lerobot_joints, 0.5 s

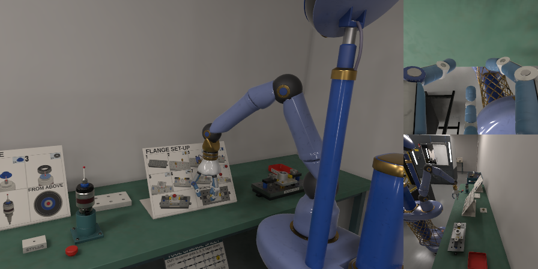R joints -48 19 -19 114 8 48 146, 404 216 133, 0 0 -100, -52 -85 -1, 52, tips 0 -34 147, 30 17 146, -29 17 146. Torso joints 585. Base. Camera -517 850 641, 82 -53 -23, -53 -85 5
{"j1.pos": -48.2, "j2.pos": 19.1, "j3.pos": -19.0, "j4.pos": 113.7, "j5.pos": 8.4, "j6.pos": 48.1, "j7.pos": 145.9, "grip.pos": 37, "thumb_x.pos": 0.0, "thumb_y.pos": -33.8, "thumb_z.pos": 146.8, "index_x.pos": 30.1, "index_y.pos": 16.7, "index_z.pos": 146.4, "middle_x.pos": -29.1, "middle_y.pos": 17.1, "middle_z.pos": 146.3, "t1.pos": 585.5, "forward.pos": 0.0, "left.pos": 0.0, "turn_left.pos": 0.0}

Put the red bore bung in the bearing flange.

{"j1.pos": -55.3, "j2.pos": 24.7, "j3.pos": -13.8, "j4.pos": 104.0, "j5.pos": 7.6, "j6.pos": 51.7, "j7.pos": 148.2, "grip.pos": 37, "thumb_x.pos": 0.0, "thumb_y.pos": -34.5, "thumb_z.pos": 146.8, "index_x.pos": 30.1, "index_y.pos": 16.8, "index_z.pos": 147.0, "middle_x.pos": -28.4, "middle_y.pos": 17.9, "middle_z.pos": 146.7, "t1.pos": 585.5, "forward.pos": 0.0, "left.pos": 0.0, "turn_left.pos": 0.0}
